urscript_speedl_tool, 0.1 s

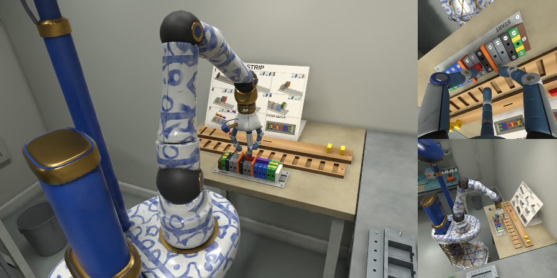R 85 594 902, 1 100 -3, -5 3 100, 45, tips 0 -29 144, 27 16 146, -27 16 146. Base. Camera 675, -5 51 86, 100 9 0

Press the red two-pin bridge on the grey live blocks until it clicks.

speedl(in_tool([0.000, 0.000, 0.000, 0.00, 0.00, 0.00]), a=5)
rq_move(171)
set_thumb([0.000, 0.000, 0.000])
set_index([0.000, 0.000, 0.000])
set_middle([0.000, 0.000, 0.000])
set_base([0.000, 0.000, 0.00])
